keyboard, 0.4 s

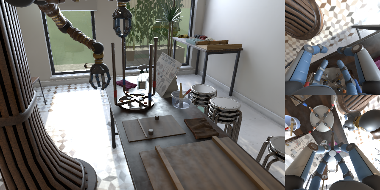R -137 213 1533, 0 100 -2, -57 1 82, 21, tips 0 -20 177, 20 -1 177, 1 21 177, -20 0 178. L -305 576 1463, 0 100 0, -51 0 86, 51, tips 0 36 179, 36 0 178, 1 -36 179, -36 0 179. Base. Camera 685, 0 40 92, 100 -1 0

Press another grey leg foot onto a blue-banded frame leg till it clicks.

R> f6 s1 x15
